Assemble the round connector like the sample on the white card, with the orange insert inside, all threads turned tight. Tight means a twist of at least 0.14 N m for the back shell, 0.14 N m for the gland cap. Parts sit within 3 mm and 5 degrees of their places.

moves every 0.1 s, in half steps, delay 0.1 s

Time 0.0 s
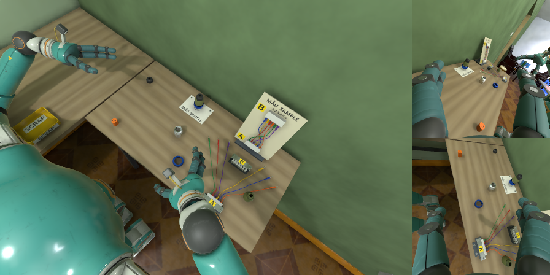C566 R500642285478573565572468561126t500425646i512574647m488574647e545612181 L431640374599506488491459409126t500575645i512426647m488426647e330680338

hold
R500494500 L500492500e507502502
R499478498502500499500e498478497 L499476498502500499500e517498502
R499460498e492456493 L499458498e522486503
R499448498e488440492 L499448498e521474504
R499450498e484434490 L500450500500500500500e518468503
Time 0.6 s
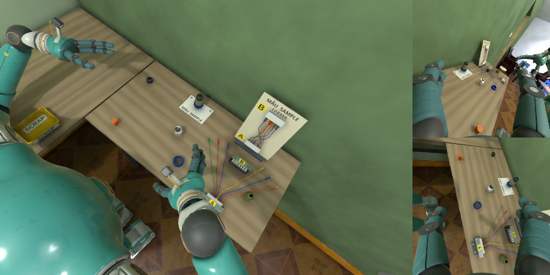C566 R500635285478572565572466561126t500425646i512574647m488574647e544607180 L431633373599506488491460409126t500575645i512426647m488426647e333679339

R500456500e481430489 L500458500e514468499
R501474502e477428487 L501476502498500501500e513472490
R502494503498500501500e484452492 L502496503e509488493
R501504502 L501506502498500501500e505500496
hold
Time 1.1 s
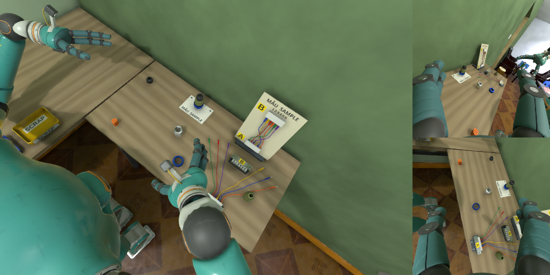C566 R500628285478573565572468561126t500425646i512574647m488574647e539590177 L431626374599506487491459409126t500575645i512426647m488426647e337672338

hold
hold
L500498500
R501498502
R504496505503500500500
R506494508506502498500
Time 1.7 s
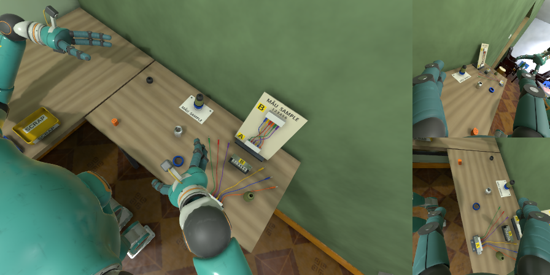C566 R500628286478573565572467561126t500425646i512574647m488574647e539590177 L431626374599506487491459409126t500575645i512426647m488426647e337672338

R508490514509502498500
R512486518513502497500
R515482522516504495500
R519478523519504495500
R520472528522504495500
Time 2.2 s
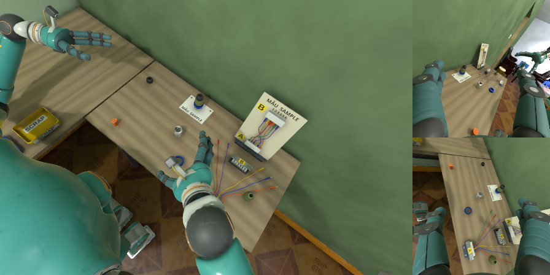C566 R503624290482565573572458555126t500425646i512574647m488574647e539591177 L431626374599506487491459409126t500575645i512426647m488426647e337672338

R521468529525502493500
R522464531528502493500
R522458531531502493500
R521452529534502491500
R520448528537500491500
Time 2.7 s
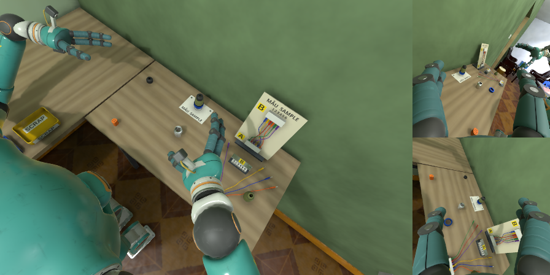C566 R510614299487546588570441541126t500425646i512574647m488574647e541595177 L431626374599506487491459409126t500575645i512426647m488426647e337672338

R517444525538498490500
R513442520538496490500
R508440514538492487500
R503440508540490486500
R497442502539488484500
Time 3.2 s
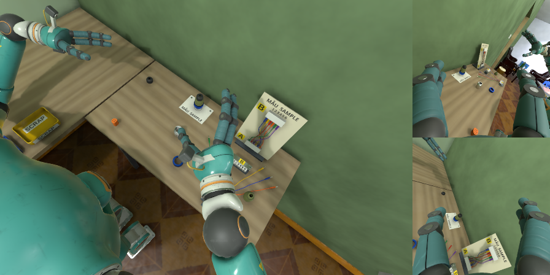C566 R513597305485513598561423520126t500425646i512574647m488574647e543601177 L431626374599506487491459409126t500575645i512426647m488426647e337672338

R493446498538486483500e510532500
R489452493538486480500e507528499
R483460488535484477500
R480468485532482472500
R479478483529482469500
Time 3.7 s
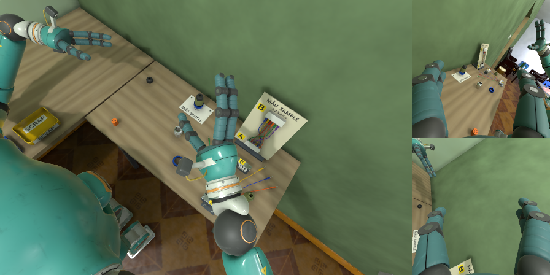C566 R509584303471484594544410499126t500425646i512574647m488574647e545609177 L431626374599506487491459409126t500575645i512426647m488426647e337672338

R476492483528482468500e510534510
R478504485525482464500e513540513
R478516489520484461500e510528513
R481530492515486458500e507524512 Le501502502
R482538494514486456500e507522512
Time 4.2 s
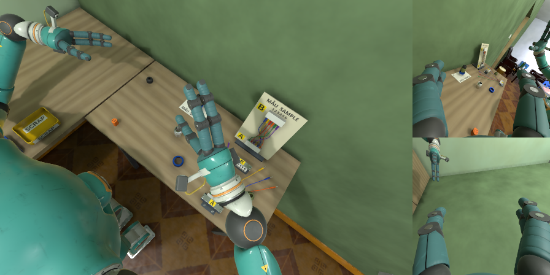C566 R503584299449478583513402482126t500425646i512574647m488574647e548617179 L431626374599506487491459409126t500575645i512426647m488426647e337672338

R488550497509488454500e507522515
R494562502505490455500e508526517
R498568507501490453500e509522518
R503574508498492453500e507516518
R512580511497496454500e505516516
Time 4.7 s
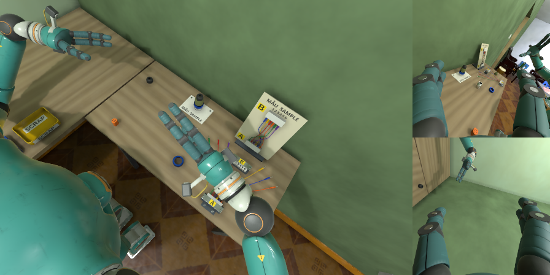C566 R500601299435499576473407476126t500425646i512574647m488574647e550624184 L431626374599506487491459409126t500575645i512426647m488426647e337672338

R518586513494498454500e507522518
R525584516491498453500e508516519
R531582516488500456500e507510518
R538580516488502459500e505512519
R542578515489504460500e504514517
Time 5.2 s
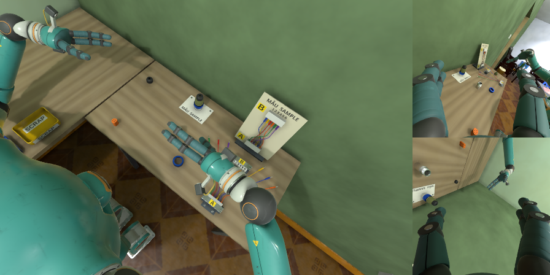C566 R507625303440532574438424482126t500425646i512574647m488574647e552629189 L431626374599506487491459409126t500575645i512426647m488426647e337672338

R545572515487506462500e505512516
R548568515486508463500e505510519
R550562514487508464500e505508519
R552554510488508466500e504508515
R550548509489510470500e503508513
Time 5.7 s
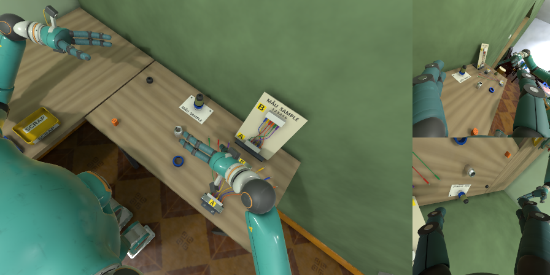C566 R520645306460558571414449494126t500425646i512574647m488574647e553633194 L431626374599506488491459409126t500575645i512426647m488426647e337672338

R547540508489510473500e503506513
R543536506488508476500e502506516
R541532506490508477500e503506513
R537526504492508481500e503506510
R532520502495508484500e502504509
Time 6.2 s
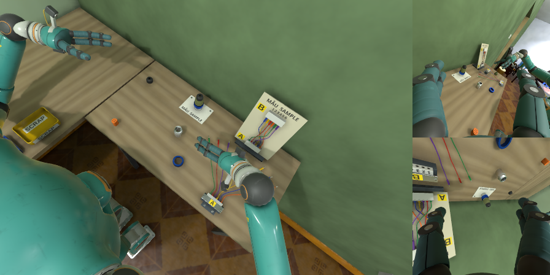C566 R533655308481572567405470505126t500425646i512574647m488574647e554635198 L431626374599506487491459409126t500575645i512426647m488426647e337672338

R528516503496508485500e501504507
R522512503496506488500e501502507
R516508500497504492500e499502506
R510506500496502495500
hold
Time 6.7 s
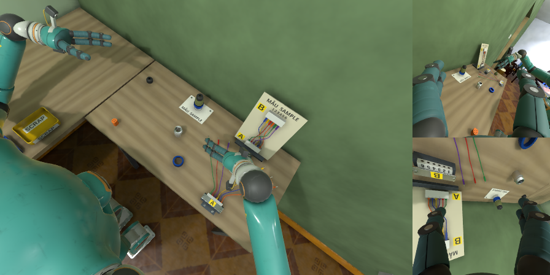C566 R540659308492576564403481512126t500425646i512574647m488574647e554636200 L431626374599506487491459409126t500575645i512426647m488426647e337672338

hold
hold
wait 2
Rt500507500i500493500m500493500 L506510498498498507500t500492500i500508500m500508500
Rt500512500i500488500m500488500 L511524494497496515500t500488500i500512500m500512500
Rt500511500i500489500m500489500 L518548491494492528500t500489500i500511500m500511500
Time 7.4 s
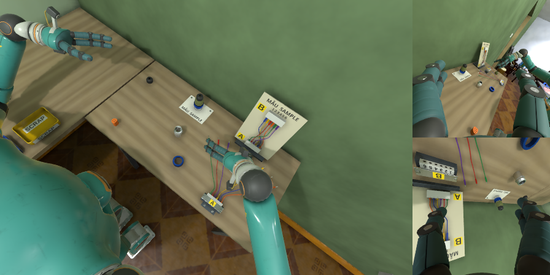C566 R540659308493577564402481512123t500429646i512569647m488569647e554636200 L432628373599510488493458409122t500570646i512431647m488431647e337672338

Rt500509499i500490499m500490499 L527570486490490539500t500491500i500511500m500511500
Rt500507500i500489500m500489500 L533580484489488544500t500493500i500511500m500511500
Rt500506500i500489500m500489500 L534580485491488546500t500494500i500511500m500511500
Rt500506500i500488500m500488500 L533580484491488546500t500494500i500511500m500511500
Rt500507500i500489500m500489500 L533578484491486546500t500494500i500511500m500511500
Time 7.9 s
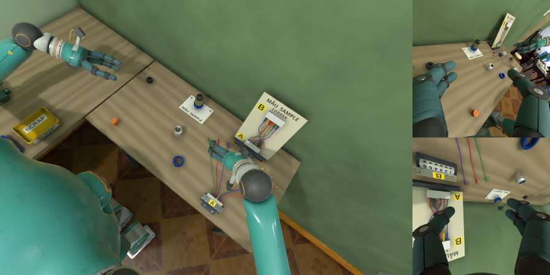C566 R540659308493577564402481512091t500443646i512552647m488552647e554636200 L440648370589545495519453414091t500557646i512448647m488448647e330660341

Rt500507500i500496500m500496500 L528574480489486544500t500493500i500511500m500511500
Rt500508500i500495500m500495500 L520568477489486544500t500492500i500511500m500511500
Rt500509500 L505560471491486546500t500491500i500512500m500512500
Rt500500499 L494550464492486545500t500491500i500512500m500512500
Rt500510499i500489499m500489499 L482540458492486545500t500491500i500505500m500505500
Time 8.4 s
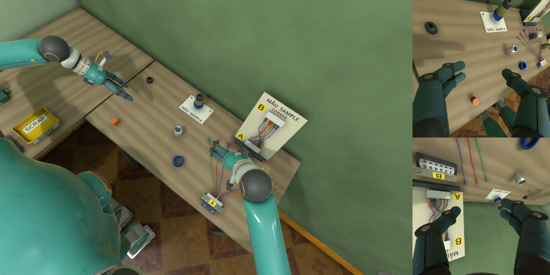C566 R540659308493577564402481512071t500454646i512542647m488542647e554636200 L444668363563578500549460423063t500546646i512465647m488465647e334641354

Rt500503500i500499500m500499500 L475530456492484545500t500491500i500505500m500505500
Rt500501500i500501500m500501500 L472522458492484545500t500489500
Rt500499500 L472520458492484545500t500497499i500504499m500504499
L473520460495484545500t500487497i500512497m500512497
Rt500501500 L476522463496484544500t500497499i500502499m500502499
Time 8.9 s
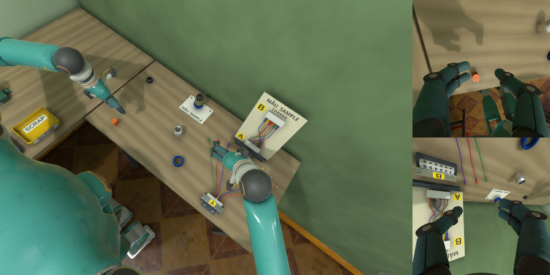C566 R540659308493577564402481512066t500457645i512540647m488540647e554636200 L437676351525597500573481434044t500534646i512473646m488473646e348635364

Ri500501500m500501500 L479528468497486538500t500488498i500507499m500507499
L483532475498488530500t500501501i500494501m500494501e547512514
L489530486500490516500i500495501m500495501e521500507
R500500500502500499500 L496526495498494504500e501498502
L500516500e497498500
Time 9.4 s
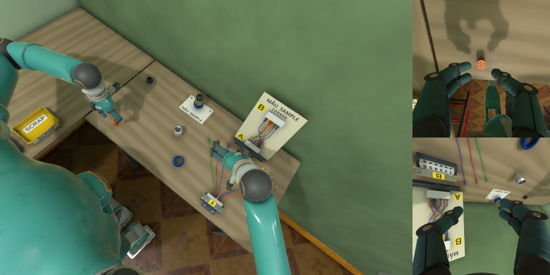C566 R540659308493577564402481512066t500458645i512541647m488541647e554636200 L431684345499600500582501443037t500528645i512474646m488474646e362638369

L500506500500498500500
hold
hold
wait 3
L501510502t500495500i500504500m500504500
L501520502
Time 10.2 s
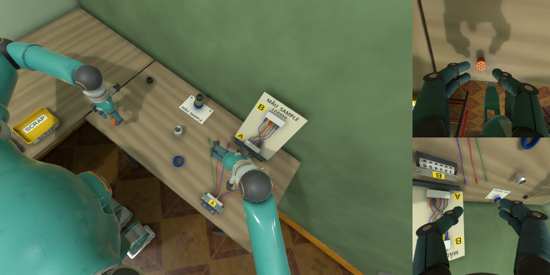C566 R540659308493576564402482512066t500458645i512541647m488541647e554636200 L431685345499600500583500444039t500529645i512472646m488472646e362638369

L501526502499498498500i500504500m500504500
L502526503500496497500t500495500i500504500m500504500
L501518502i500504500m500504500
L500508500t500496500i500504500m500504500
L500502500t500496500i500504500m500504500
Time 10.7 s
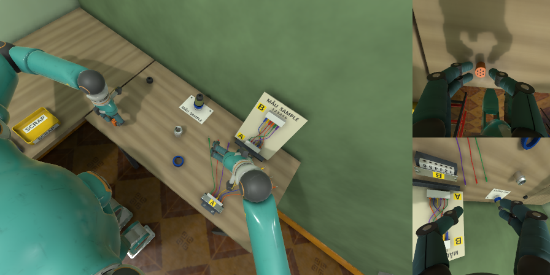C566 R540659308493576564402482512066t500458645i512541647m488541647e554636200 L432691346501600500584499446026t500521645i512478646m488478646e361641368

Lt500496500i500504500m500504500
Lt500496500i500504500m500504500
Lt500496500i500504500m500504500
Lt500496500i500504500m500504500
Lt500496500i500504500m500504500
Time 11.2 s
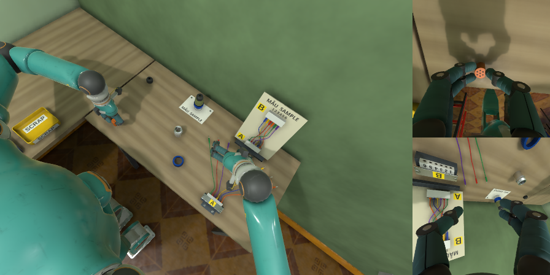C566 R540659308493576564402482512066t500458645i512541647m488541647e554636200 L432691345501600500584499446015t500516645i512484646m488484646e361641368

Lt500499500i500499500m500499500
L500498500500498500500t500495498i500503499m500503499
L500486500500490500500t500491496i500507497m500507497
L502468499500478500500t500488494i500510496m500510496
L510440500500458500500t500489495m500510496
L524420498500438500500i500510497e538454518
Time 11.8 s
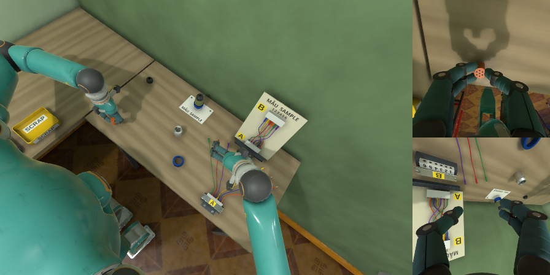C566 R540659308493576564402482512066t500458645i512541647m488541647e554636200 L432688345501600500588499453010t500513645i512486646m488485646e361640368

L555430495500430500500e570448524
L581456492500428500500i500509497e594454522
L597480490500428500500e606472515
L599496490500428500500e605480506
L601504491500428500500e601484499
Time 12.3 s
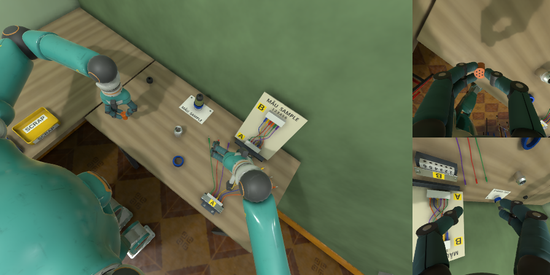C566 R540659308493576564402482512066t500458645i512541647m488541647e554636200 L448673344500600500599500514010t500513645i512486646m488486646e381629374

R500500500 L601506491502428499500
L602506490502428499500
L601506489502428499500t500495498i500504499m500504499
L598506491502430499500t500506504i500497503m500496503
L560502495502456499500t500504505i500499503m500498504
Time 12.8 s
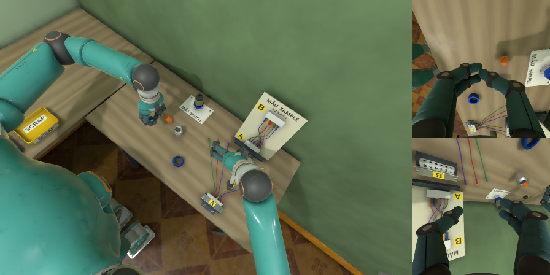C566 R540659308493576564402482512066t500458645i512541647m488541647e554636200 L476675341499600500568500573000t500504641i512494643m488494643e409629370

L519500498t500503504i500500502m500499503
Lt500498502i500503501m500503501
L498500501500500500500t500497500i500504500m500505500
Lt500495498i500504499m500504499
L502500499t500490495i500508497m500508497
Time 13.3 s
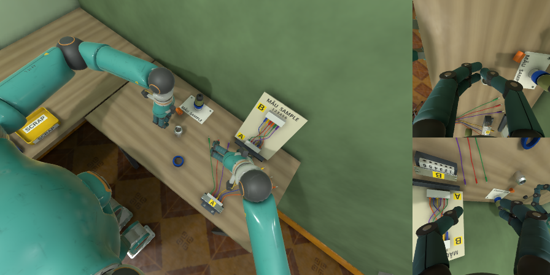C566 R540659308493576564402482512066t500458645i512541647m488541647e554636200 L484675340499600501552500585000t500506646i512494647m488493647e416629368

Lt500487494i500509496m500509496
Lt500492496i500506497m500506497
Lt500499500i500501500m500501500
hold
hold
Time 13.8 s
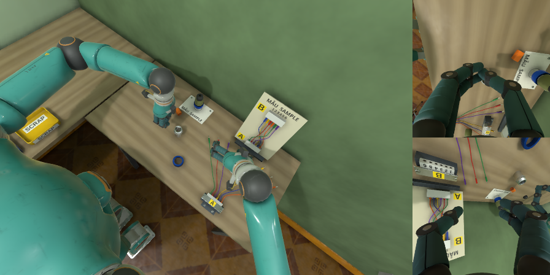C566 R540659308493576564402482512066t500458645i512541647m488541647e554636200 L484675340499600501552500585000t500503645i512496646m488496646e416629368

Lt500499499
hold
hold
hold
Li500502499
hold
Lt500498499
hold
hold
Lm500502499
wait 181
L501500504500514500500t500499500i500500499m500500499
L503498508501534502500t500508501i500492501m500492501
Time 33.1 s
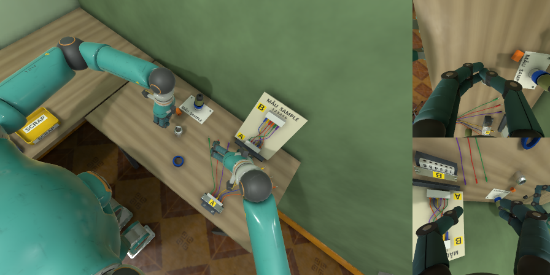C566 R540659308493576564402482512066t500458645i512541647m488541647e554636200 L484675340499600501553500585000t500504645i512496646m488496646e416629368

L508498514505564503500t500521501i500482501m500482501
L512496518507590505500t500523500i500476500m500476500
L512496521506600508500t500519500e512460498
L512496521509604511500e513458497
L512496521508602514500
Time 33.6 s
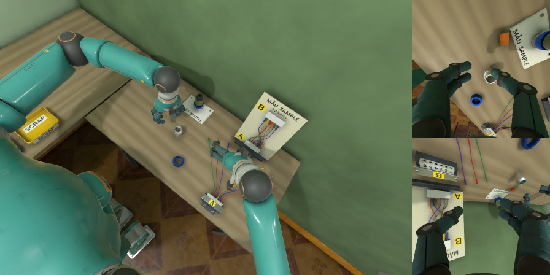C566 R540659308493576564402482512066t500458645i512541647m488541647e554636200 L487674345497600507596501528039t500528646i512473646m488473646e418624367

L512496521508604517500
L512496521508604519500
L512498521507602522500
L513498520507602525500
L512498521507600528500
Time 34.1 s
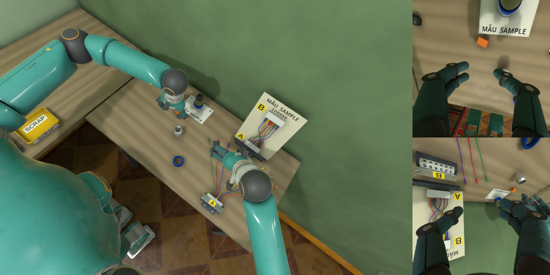C566 R540659308493576564402482512066t500458645i512541647m488541647e554636200 L490673351493598520575519437044t500531646i512470646m488470646e423618365

L512500521507600531500
L512504521503600533500
L513506520501598537500
L512508518500598538500
L511512517498598540500
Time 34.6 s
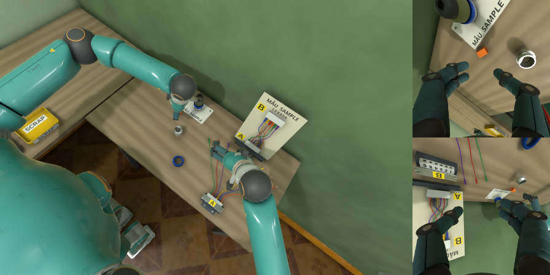C566 R540659308493576564402482512066t500458645i512541647m488541647e554636200 L493674357488594533487532406044t500531646i512470646m488470646e429615362

L508516517498594540500
L507522512497580535500
L505526509497562528500
L502528506497536515500
L501526504
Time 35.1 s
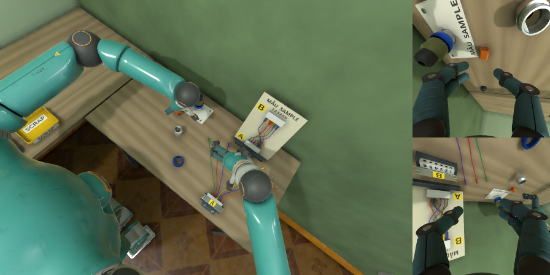C566 R540659308493576564402482512066t500458645i512541647m488541647e554636200 L495680361487590541420515442044t500531646i512470646m488470646e432614359

L501518502
L500508500500500500500
L500502500
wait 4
L500502500
L500506500
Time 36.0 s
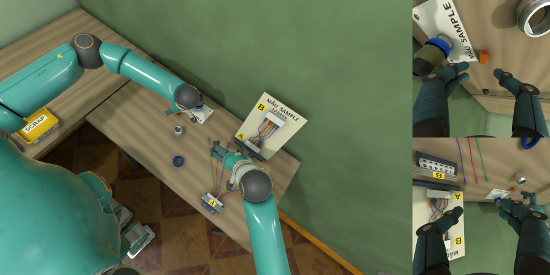C566 R540659308493576564402482512066t500458645i512541647m488541647e554636200 L495683361487590541419514443044t500531646i512470646m488470646e432616359

L500510503
L500512503
L498512501
L498512501
L500510503
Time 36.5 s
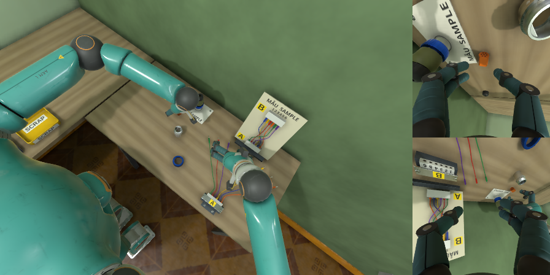C566 R540659308493576564402482512066t500458645i512541647m488541647e554636200 L495685362487590541419514443044t500531646i512470646m488470646e433618359

L501510502
L500512500
L498512501
L498510501
L500510503
